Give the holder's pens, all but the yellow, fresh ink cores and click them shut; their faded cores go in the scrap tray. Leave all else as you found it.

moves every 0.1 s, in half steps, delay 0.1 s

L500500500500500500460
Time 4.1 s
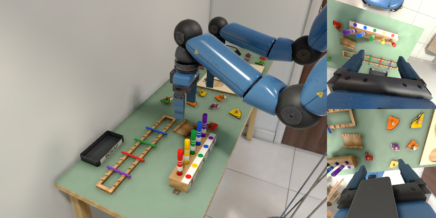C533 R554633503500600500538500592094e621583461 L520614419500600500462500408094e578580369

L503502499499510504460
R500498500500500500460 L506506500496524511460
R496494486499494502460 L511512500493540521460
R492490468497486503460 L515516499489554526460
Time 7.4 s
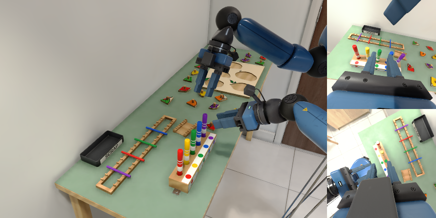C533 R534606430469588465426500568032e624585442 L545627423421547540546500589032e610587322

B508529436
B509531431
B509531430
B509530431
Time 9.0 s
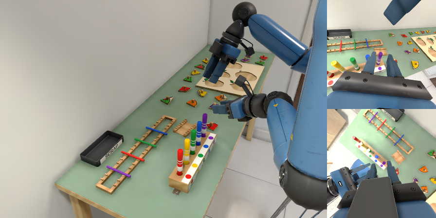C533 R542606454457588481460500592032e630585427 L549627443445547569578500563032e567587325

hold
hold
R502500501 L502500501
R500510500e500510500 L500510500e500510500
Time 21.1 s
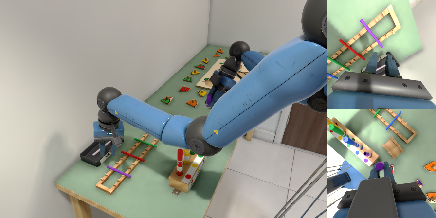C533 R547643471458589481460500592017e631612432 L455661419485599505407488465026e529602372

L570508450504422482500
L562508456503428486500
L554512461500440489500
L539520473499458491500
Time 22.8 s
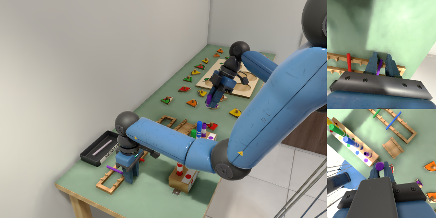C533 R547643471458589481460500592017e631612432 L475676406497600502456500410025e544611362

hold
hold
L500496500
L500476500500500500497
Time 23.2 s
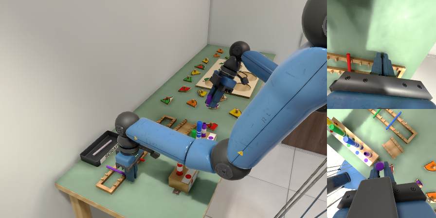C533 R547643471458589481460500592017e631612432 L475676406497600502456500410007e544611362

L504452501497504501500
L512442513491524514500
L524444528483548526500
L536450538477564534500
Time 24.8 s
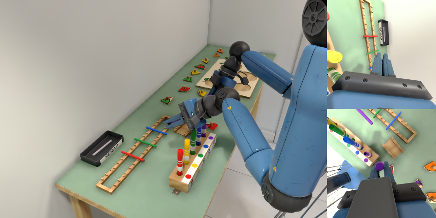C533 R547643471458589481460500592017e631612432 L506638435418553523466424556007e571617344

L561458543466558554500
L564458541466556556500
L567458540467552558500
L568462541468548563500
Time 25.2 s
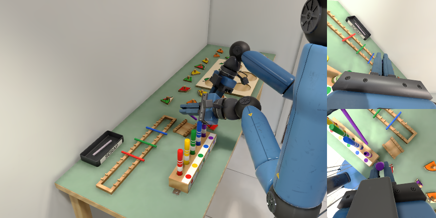C533 R547643471458589481460500592017e631612432 L520628444418529549525441577007e571616336

L567466538469544563500
L561476532472538556500
L552486527478530545500
L536502517485520531500
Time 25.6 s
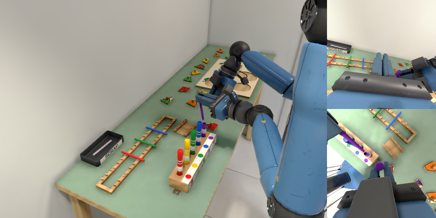C533 R547643471458589481460500592017e631612432 L534621453430508571569482570007e569616331

L522514510490514518500
L509514503
L502506501499502502500
L500502500
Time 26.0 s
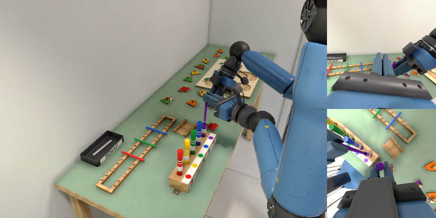C533 R547643471458589481460500592017e631612432 L540623455437504578578500563007e569616330

hold
hold
L498506499
L498510499
L498516499
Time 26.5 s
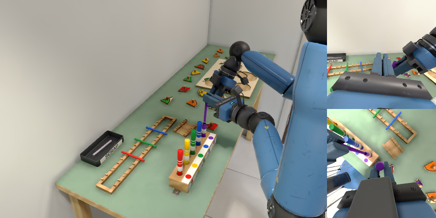C533 R547643471458589481460500592017e631612432 L540624455437503578578500563007e569615330

L500518500
L500512500
hold
hold
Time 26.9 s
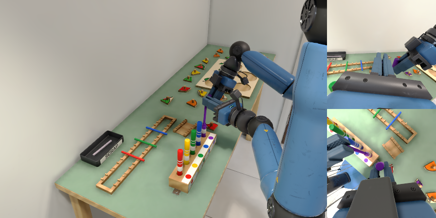C533 R547643471458589481460500592017e631612432 L540627455437503578578500563007e569616330

L500516500
L500534500
L500550500
L500560500
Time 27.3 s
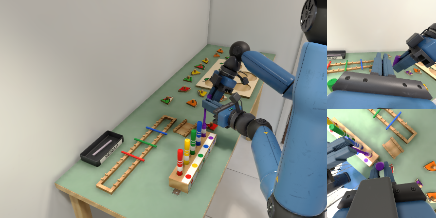C533 R547643471458589481460500592017e631612432 L540631455437503578578500563007e569616331

L501566498
L501562498
L502546501
L502528501498500499521
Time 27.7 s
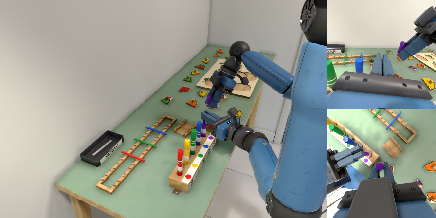C533 R547643471458589481460500592017e631612432 L540644455437503578578500563007e569616334

L500512500
L500502500500500500500
hold
hold
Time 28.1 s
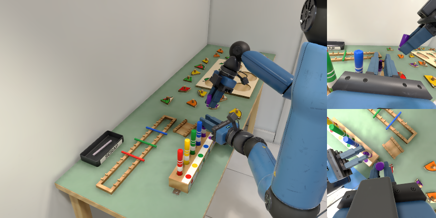C533 R547643471458589481460500592017e631612432 L540648455437503578578500563027e570616336

hold
R499500497 L500502500498500499500
R493498478 L498518499493500495500
R484496454 L498534499487500489500
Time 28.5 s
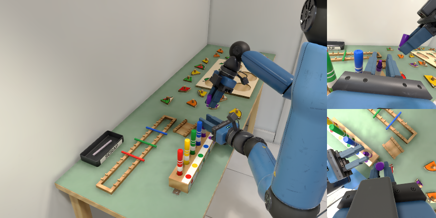C533 R547643471458589481460500592017e631612432 L540648455437504578578500563028e570616336

R477494433 L499548502480500485500
R475498426 L499554502479500482500
R483512445 L499548502480500485500
R493526470 L500536500485500488472
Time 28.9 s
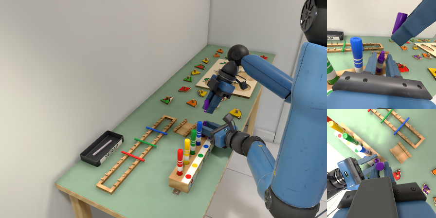C533 R543643458458589481460500592017e632613427 L539658456439520576578500563028e570616337

R497522490 L502520501492500493500
R499512497
hold
L500498500
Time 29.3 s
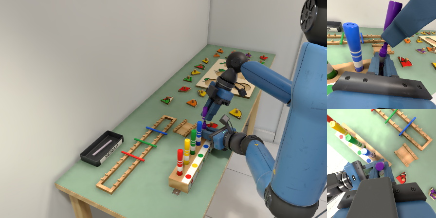C533 R542647454457588481460500592017e633614426 L539663456440529574578500563017e570616338

hold
hold
hold
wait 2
R502512501
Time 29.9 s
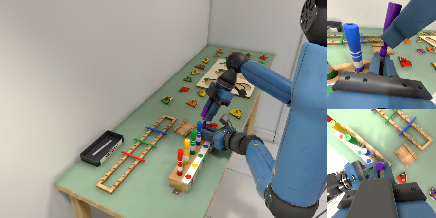C533 R542647454458589481460500592017e633614425 L539663456440529574578500563016e570616338

R502522501
R502522501
R500518500
R500514500
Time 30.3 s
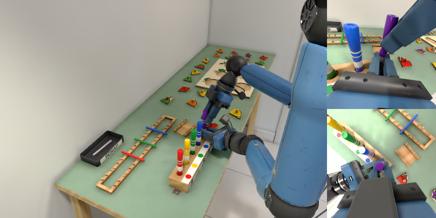C533 R542651454458589481460500592017e634614425 L539663456440529574578500563016e570616338

R500512500
hold
hold
R500512500
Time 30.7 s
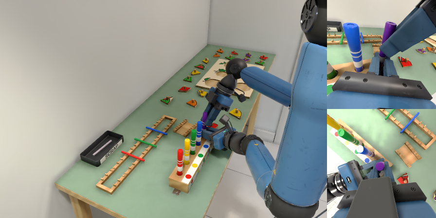C533 R542653454457588481460500592017e635614425 L539663456440529574578500563016e570616338

R500518500
R500522500
R500522500
R500518500
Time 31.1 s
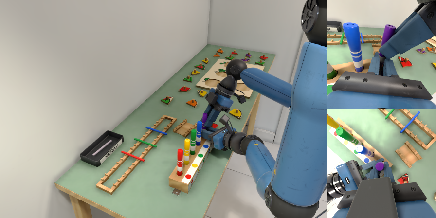C533 R542654454457588481460500591017e635614425 L539663456440529574578500563016e570616338

hold
hold
R500506500
R500494500
R500492500
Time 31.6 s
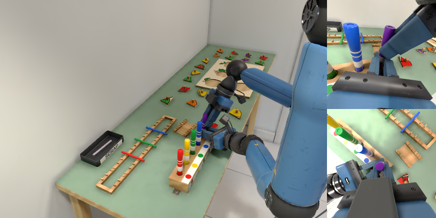C533 R542654454457588481460500592017e635614425 L539663456440529574578500563016e570616338

hold
hold
hold
R500496500500500500515 L500502500500500500515
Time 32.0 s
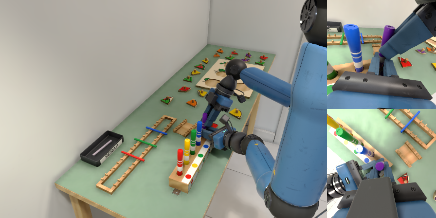C533 R542654454458589481460500592017e635614425 L539662456440529574578500563016e570616338

hold
hold
L500504500
hold
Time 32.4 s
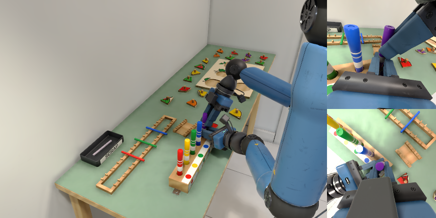C533 R542653454458589481460500592027e635614425 L539663456440529574578500563017e570616338

hold
R500498500 L503498497
R500478500 L512500483
R500456500 L524500466
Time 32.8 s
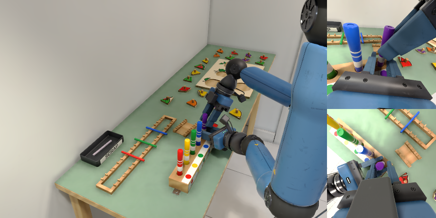C533 R542653454458589481460500592032e635614425 L540663456440529574578500563031e570616338

R500434500 L528500449500498500500
R498424493500504500500 L525498439500496500500
R485436471500516500500 L504500434500492500500
R473460448500528500500 L481500440500488500500
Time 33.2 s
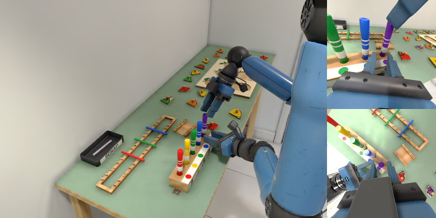C533 R542640454457589482461500592032e632613426 L545663446439529573577500564031e568615330

R472502441500534500500 L459500473500490500500
R473540448500530500500 L446500509500494500500
R485568471500516500500 L452500528
R496576494499506502500 L466500531
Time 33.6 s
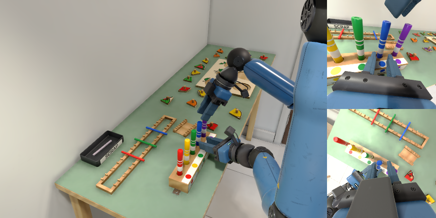C533 R536639442455589492482500598032e633614421 L537663439434529569572500569031e568615325

R502566501 L483500519
R502548501
R503524499
hold
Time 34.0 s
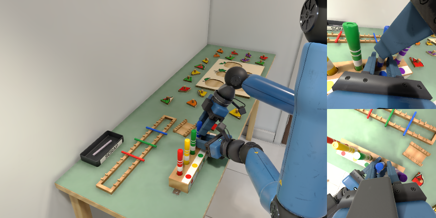C533 R535653442454588493485500599032e637615419 L533663444434529569572500569031e570615329

R500500500
hold
R499500502500500500468 L502500501500498500468
hold
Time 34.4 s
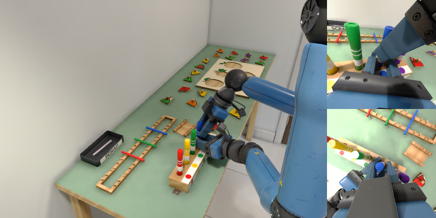C533 R536654441454588493485500599032e637615419 L533663443434529569572500569031e570615329

hold
hold
hold
hold
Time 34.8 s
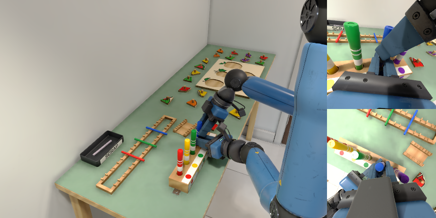C533 R536654442454588493485500599019e637615419 L533663443433529568572500570016e570615329

R500498500
R500490500
R500480500
R500470500
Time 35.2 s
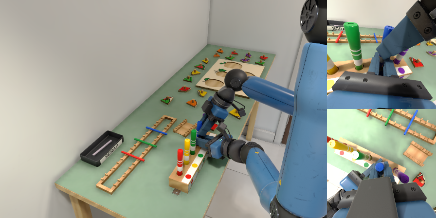C533 R536654442454589493485500599018e637615419 L533663443433529568572500570016e570615329

R500458500
R499450502
R502458501
R500464500
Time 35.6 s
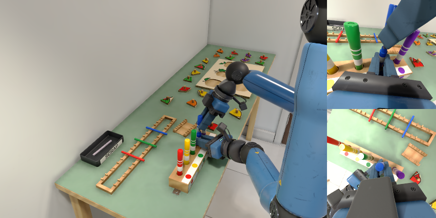C533 R536646442454588493485500599018e636615420 L533663443433529568572500570016e570615329

R500472500
R500484500
hold
hold
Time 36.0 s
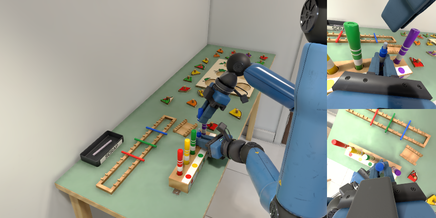C533 R536640442454588493485500599018e634614420 L533663443433529568572500570016e570615329

hold
R504482514 L500500500500502500511
R511468536499500502500
R523480569
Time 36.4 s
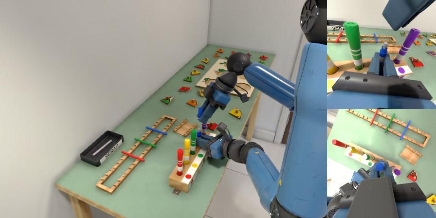C533 R536639443454588493485500599018e634614421 L533663443434529569572500569016e570615329

R534504598
R539522602
R537532589501500498500 L500494500501500503500
R529530567 L501468498511500510500
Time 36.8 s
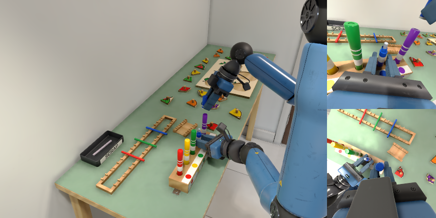C533 R542638461453588492485500599018e634614426 L533663443434529569572500569027e570615329

R522522546 L503444497523500521500
R512512521 L503436497526498524500
L503442499523500521480
R500500500501500498500 L500464500512500513500
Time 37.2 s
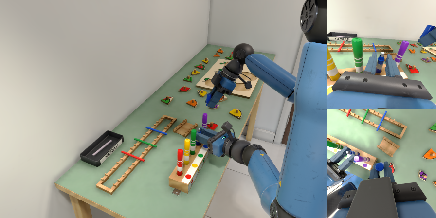C533 R547643472453588493485500599018e634613429 L533653443431512571572500570027e569615327

L500488500504500506500
hold
hold
L500498500500500500497
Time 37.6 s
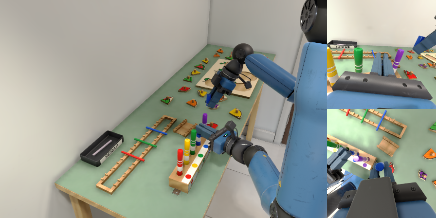C533 R547644472454589493485500599018e634613429 L534649443431503572572500569007e569615327

hold
hold
L500496500
L500478500
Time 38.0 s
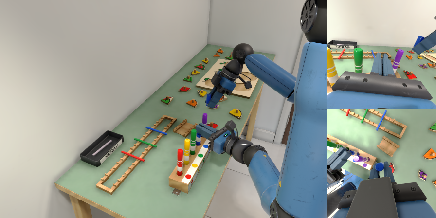C533 R547644472454589493485500599018e634613429 L534648443431503572572500569007e569615327

L501454498
L501428498
L500412500
L500406500
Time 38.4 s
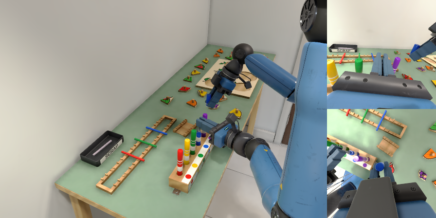C533 R547644472454589493485500599018e634613429 L534639443431504572572500569007e569614324

L492410499503496499500
L458440500508482490500
L420478498511464481500
L393512497512452472500
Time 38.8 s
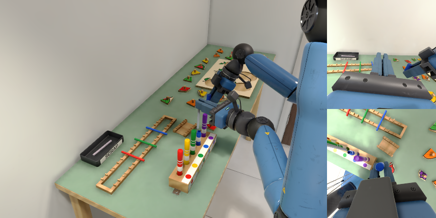C533 R547643472454589493485500599018e634613429 L530621443427504568568496573007e570614323

L377534493510446465500
L374546492509446461500
L377552489511446457500
L379554488513448456500
